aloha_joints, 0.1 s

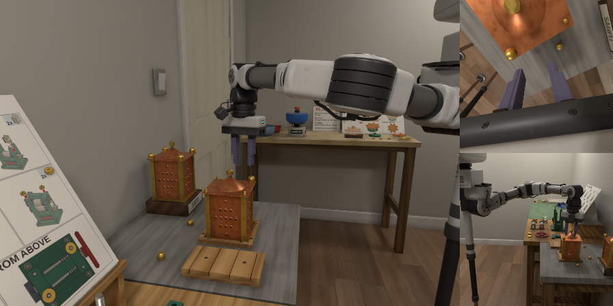R joints -54 100 84 106 -99 -94 54, 720 7 979, 0 4 -100, 96 -29 -1, 34. Torso joints 635. Base. Camera 557 794 1188, 24 -94 -23, -97 -24 -2
[-0.940, 1.738, 1.472, 1.857, -1.736, -1.649, 0.939, 0.31, 0.635, 0.000, 0.000, 0.000]

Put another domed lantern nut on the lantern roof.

[-0.867, 1.763, 1.509, 1.799, -1.743, -1.626, 0.486, 0.31, 0.636, 0.000, 0.000, 0.000]
